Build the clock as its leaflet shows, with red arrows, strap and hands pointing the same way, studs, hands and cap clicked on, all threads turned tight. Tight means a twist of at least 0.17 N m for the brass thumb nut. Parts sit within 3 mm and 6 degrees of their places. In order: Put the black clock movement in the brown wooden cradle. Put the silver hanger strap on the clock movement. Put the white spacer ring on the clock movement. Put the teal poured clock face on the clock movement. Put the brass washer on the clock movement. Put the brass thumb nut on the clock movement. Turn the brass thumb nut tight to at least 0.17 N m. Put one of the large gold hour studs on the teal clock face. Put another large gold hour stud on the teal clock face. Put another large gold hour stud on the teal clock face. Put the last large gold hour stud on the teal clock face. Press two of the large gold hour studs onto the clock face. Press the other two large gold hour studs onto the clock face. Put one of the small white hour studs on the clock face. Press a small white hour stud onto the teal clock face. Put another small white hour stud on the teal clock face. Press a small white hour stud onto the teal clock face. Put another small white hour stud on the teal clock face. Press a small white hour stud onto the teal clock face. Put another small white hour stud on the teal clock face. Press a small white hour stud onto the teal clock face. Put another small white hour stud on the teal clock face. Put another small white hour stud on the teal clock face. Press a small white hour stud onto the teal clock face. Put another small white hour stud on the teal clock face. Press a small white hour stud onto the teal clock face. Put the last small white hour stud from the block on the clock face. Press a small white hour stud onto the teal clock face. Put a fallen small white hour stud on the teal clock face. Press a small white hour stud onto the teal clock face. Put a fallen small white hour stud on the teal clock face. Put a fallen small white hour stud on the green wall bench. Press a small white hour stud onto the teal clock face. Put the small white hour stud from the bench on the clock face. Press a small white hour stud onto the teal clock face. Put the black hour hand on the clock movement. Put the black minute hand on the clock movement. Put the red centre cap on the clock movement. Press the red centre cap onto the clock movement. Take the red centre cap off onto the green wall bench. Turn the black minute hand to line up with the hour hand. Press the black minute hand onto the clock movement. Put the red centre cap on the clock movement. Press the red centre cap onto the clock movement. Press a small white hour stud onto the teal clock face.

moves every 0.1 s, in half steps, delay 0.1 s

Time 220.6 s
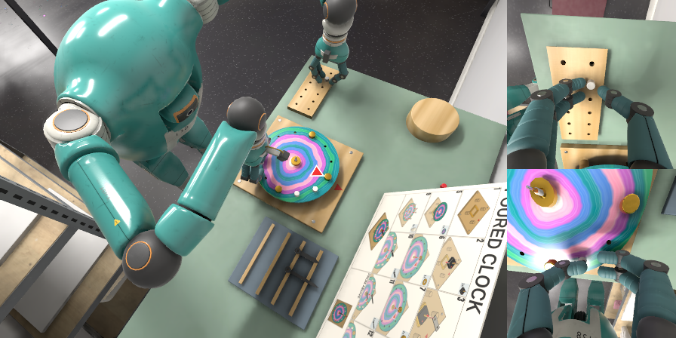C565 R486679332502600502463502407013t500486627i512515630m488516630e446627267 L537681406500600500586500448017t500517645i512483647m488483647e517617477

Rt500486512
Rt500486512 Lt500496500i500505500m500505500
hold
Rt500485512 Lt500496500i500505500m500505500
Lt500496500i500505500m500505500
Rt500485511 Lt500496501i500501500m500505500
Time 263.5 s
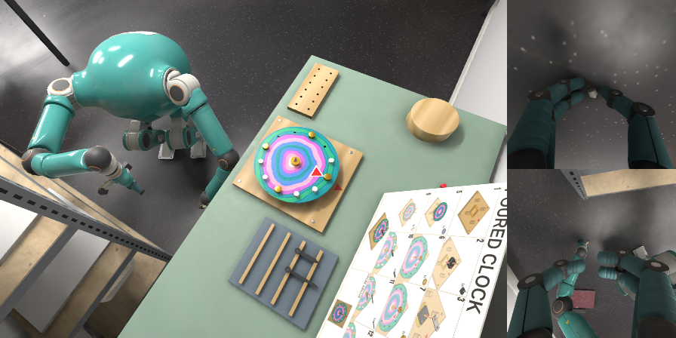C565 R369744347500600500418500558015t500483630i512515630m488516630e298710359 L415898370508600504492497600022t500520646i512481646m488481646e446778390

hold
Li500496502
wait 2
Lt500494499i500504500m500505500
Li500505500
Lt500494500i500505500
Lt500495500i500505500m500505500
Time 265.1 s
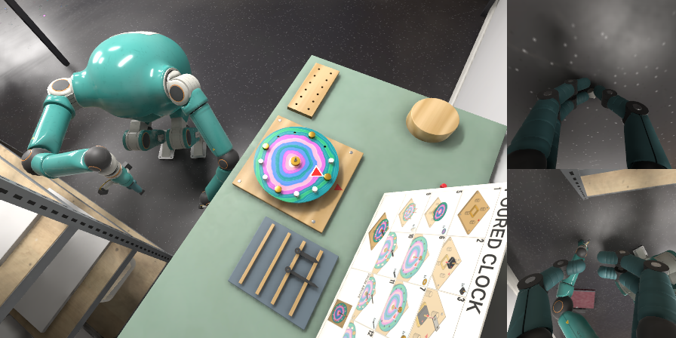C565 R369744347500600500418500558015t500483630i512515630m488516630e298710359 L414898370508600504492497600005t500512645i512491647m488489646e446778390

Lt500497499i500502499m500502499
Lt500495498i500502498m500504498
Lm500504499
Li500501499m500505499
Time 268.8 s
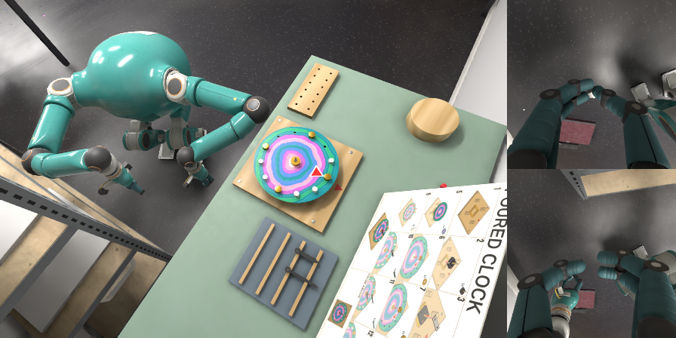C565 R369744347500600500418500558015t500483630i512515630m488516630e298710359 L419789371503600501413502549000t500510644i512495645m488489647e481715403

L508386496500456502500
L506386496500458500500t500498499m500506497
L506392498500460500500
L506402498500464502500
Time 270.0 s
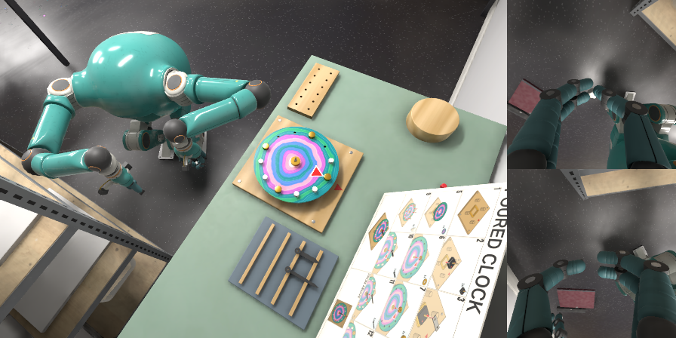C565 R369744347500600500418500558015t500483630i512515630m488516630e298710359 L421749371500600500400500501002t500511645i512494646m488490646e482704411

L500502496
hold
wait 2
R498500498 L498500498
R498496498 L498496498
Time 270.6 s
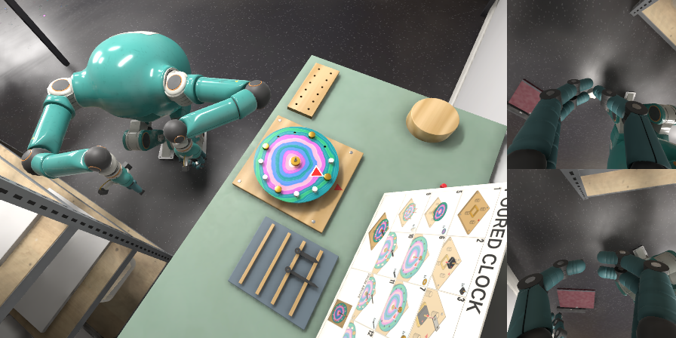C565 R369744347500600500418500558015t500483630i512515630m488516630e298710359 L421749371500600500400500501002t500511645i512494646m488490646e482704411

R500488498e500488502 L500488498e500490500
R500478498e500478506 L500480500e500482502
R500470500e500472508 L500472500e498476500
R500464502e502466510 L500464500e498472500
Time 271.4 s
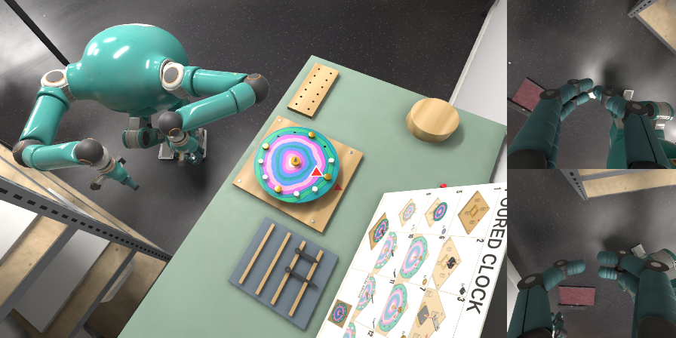C565 R369732347500600500418500558015t500483630i512515630m488516630e299698362 L421737371500600500400500501002t500511645i512494646m488490646e482696411

R500450500e502448516 L500450500e496458502
R500452500e502448516 L500454500e496454504
R500456500e500448516 L500456500e496454504
R500454500e500446516 L500454500e496454504
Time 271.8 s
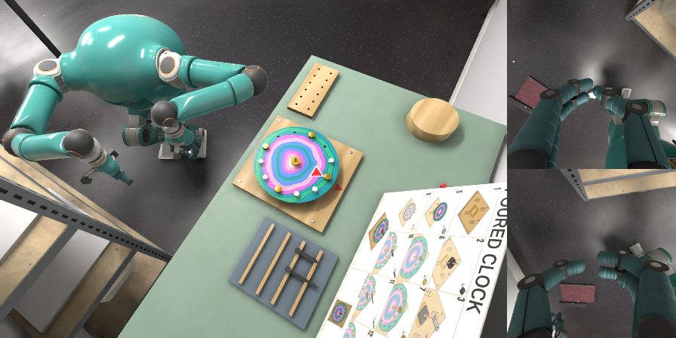C565 R369720347500600500418501558015t500483630i512515630m488516630e300686365 L421726371500600499400500500002t500511645i512494646m488490646e481686412

R500458500e500450514 L500456500e496456504
R500462500e502458512 L500462500e496464502
R500466500e500462512 L500468500e498468502
R500460500e502454514 L500462500e498462504
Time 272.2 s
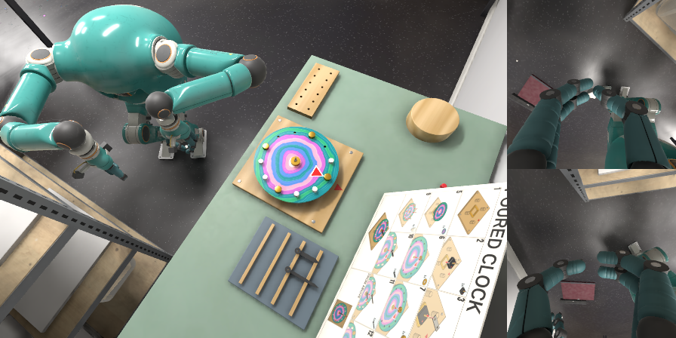C565 R369711347500600500418500558015t500483630i512515630m488516630e300676368 L421716371500600500400500500002t500511645i512494646m488490646e480677413

R500456500498500500500e502450514 L500456500e496456504
R500458498e502452514 L500456500e496458504
R500458498e502452512 L500458500e498460502
R500460500e502454512 L500460498e496462502
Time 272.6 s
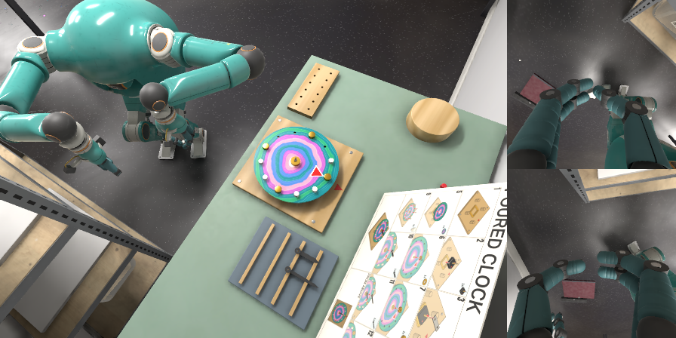C565 R369702347500600499418501558015t500483630i512515630m488516630e301665371 L421707371500600499400500500002t500511645i512494646m488490646e480669414

R500462500e502458510 L500462500e496466500
R500468500e502464510 L500468500e498470502
R500464500e502462510 L500464500e498468502
R500458498e504454512 L500458498e496462502
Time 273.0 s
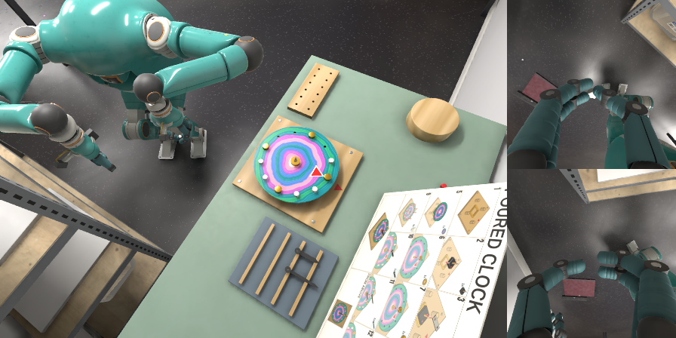C565 R369694347500600499418501558015t500483630i512515630m488516630e301656373 L421699371500600500400500500002t500511645i512494646m488490646e479661414

R500456498e504452510 L500456498e496460500
R500456500e504452510 L500456500e496460500
R500456500e504452510 L500456500e496460500
R500454500e504452510 L500454500e496460500
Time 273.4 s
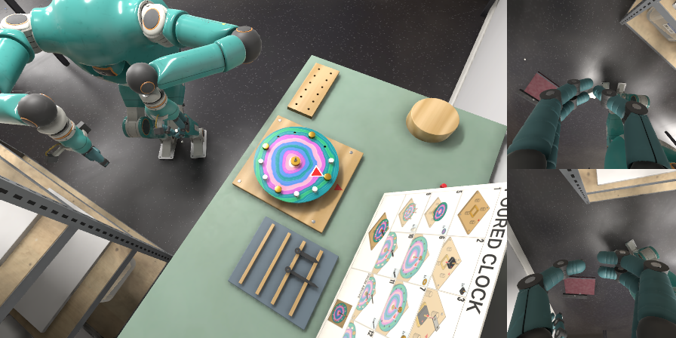C565 R369685347500600499418501558015t500483630i512515630m488516630e302646376 L421690371500600500400500500002t500511645i512494646m488490646e478653414

R500456500e504452510 L500456500e496460500
R500462500e504458508 L500462500e498464500
R500460498e504458508 L500460498e496464498
R500452498e504452510 L500454498e496462498
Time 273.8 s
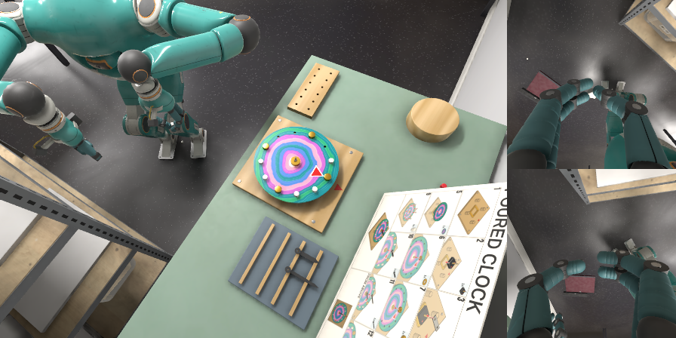C565 R369675347500600499418501558015t500483630i512515630m488516630e303636378 L421681371500600500400500500002t500511645i512494646m488490646e478645415

R500456500e504454508 L500456500e496464500
R500460500e504456508 L500458502e496464500
R500462500e504458508 L500460500e498464500
R500458500e502454510 L500458500e496462498
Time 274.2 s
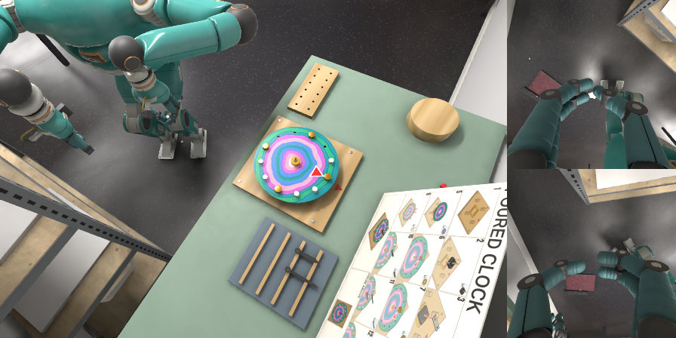C565 R369666347500600499418501558015t500483630i512515630m488516630e304626380 L421671371500600500400500500002t500511645i512494646m488490646e477637415

R500458500e504454508 L500458500e496462498
R500462500e504458510 L500462500e496466502
R500470500e504462510 L500472500e496468502
R500478500502500500500e502468508 L500478500500502498500e496470504
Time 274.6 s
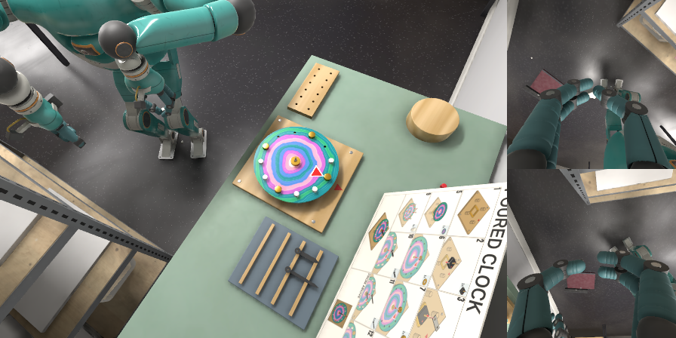C565 R369657347500600499418501558015t500483630i512515630m488516630e304617382 L421662371500600500400500500002t500511645i512494646m488490646e476629415

R500488500e502478506 L500486500
L500496500500500500500
hold
hold
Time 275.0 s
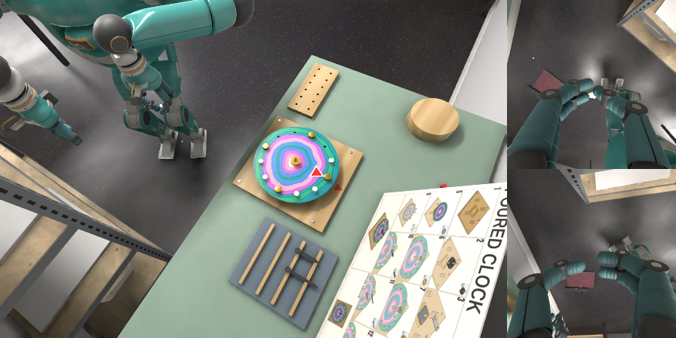C565 R369655347500600500418500558015t500483630i512515630m488516630e305612383 L421660371500600500400500501002t500511645i512494646m488490646e476625415

L500496500500500500500
hold
hold
B501500502
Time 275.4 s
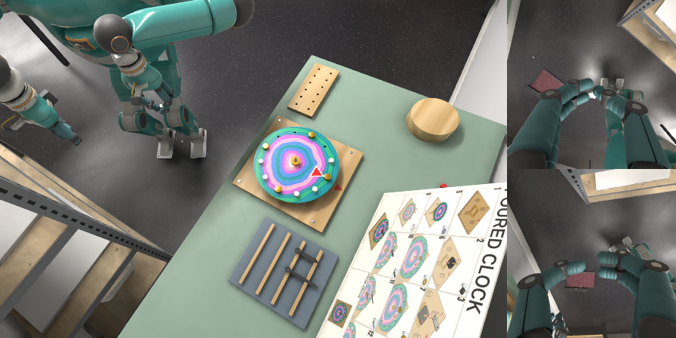C565 R369654347500600500418500558015t500483630i512515630m488516630e305612383 L421659371500600500400500501002t500511645i512494646m488490646e476625415

B505500511
B512500523
B519500536
B525500548
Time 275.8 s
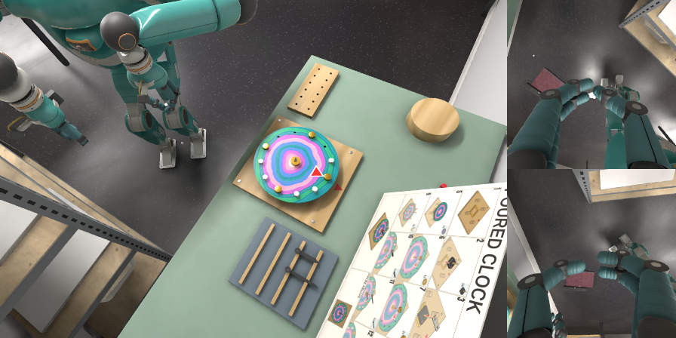C565 R375654345501600500416501554015t500483630i512515630m488516630e308612379 L426659371500600500400500496002t500511645i512494646m488490646e478625417

B530501558
B534502566
R502500498 B537502571
B539502576
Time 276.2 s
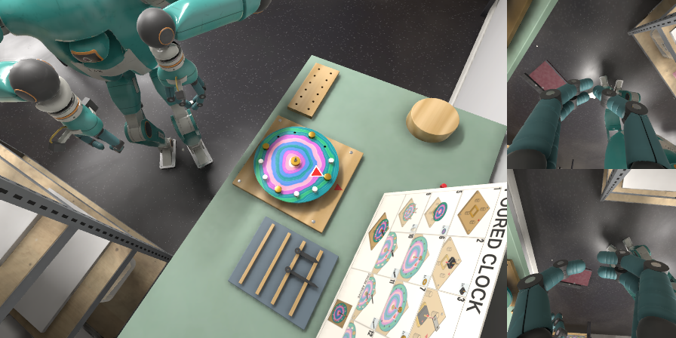C565 R400654338500600500407500538015t500483630i512515630m488516630e326612361 L446659373500600500402500478002t500511645i512494646m488490646e488625427

L500500498 B539502576
B538502575
B536501572
B534501566
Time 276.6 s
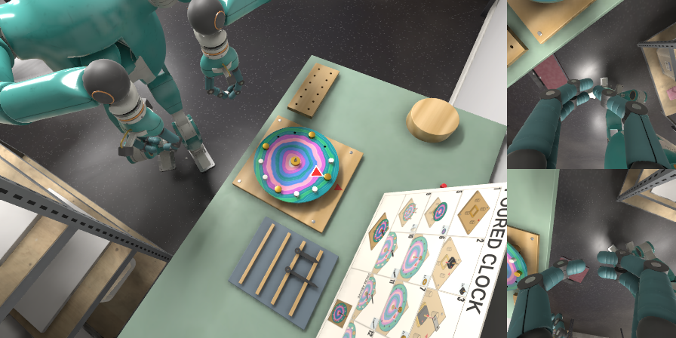C565 R433654336500600500401500516015t500483630i512515630m488516630e356612342 L470659381500600500410500457002t500511645i512494646m488490646e498625443

B530501558
B525501548
B519501538
B512500525
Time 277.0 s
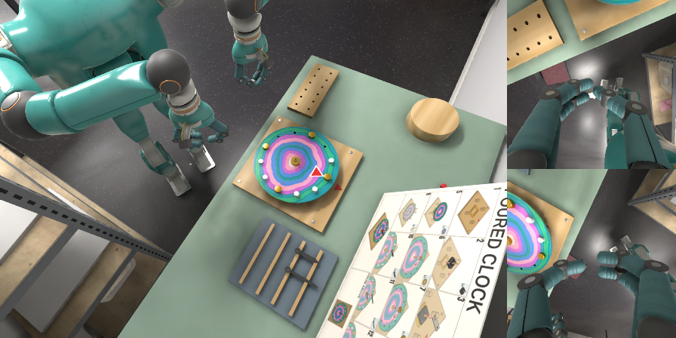C565 R457655339500600500400500499015t500483630i512515630m488516630e382612332 L486659389500600500418500442002t500511645i512494646m488490646e503625457

Lt500497499m500502500 B506500512
B506499507
B514497515
Lm500503499 B527496529
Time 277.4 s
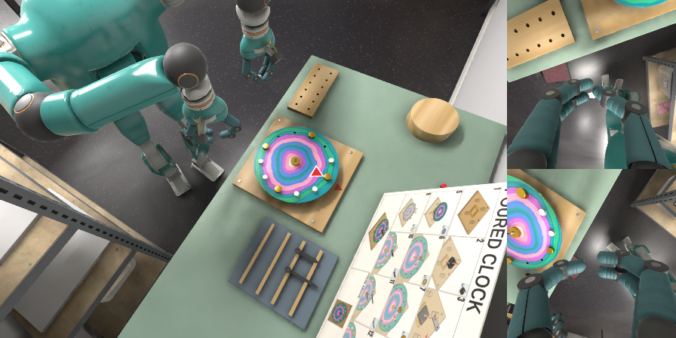C565 R463654341500600500400500495015t500483630i512515630m488516630e390612330 L489659392500600500421500439001t500510645i512494646m488489647e505625461

Lm500504499 B541495542
B551493552
B557492559
B561493564
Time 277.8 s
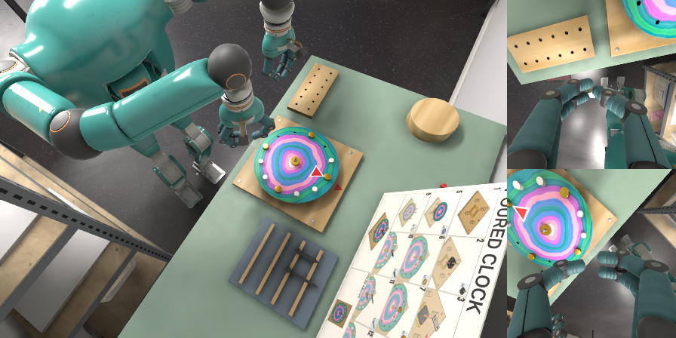C565 R485654339500600500402500482015t500483630i512515630m488516630e410612320 L504659393500600500430500429001t500510645i512494646m488489647e509625463

B562493564
B560493562
B554494556
B545495547
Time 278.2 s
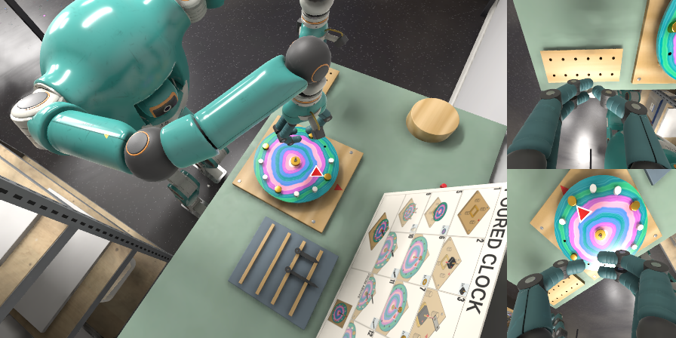C565 R516655341500600501407500463015t500483630i512515630m488516630e446612309 L524659398500600500445500417001t500510645i512494646m488489647e516625468

B533495536
B521497523
hold
hold
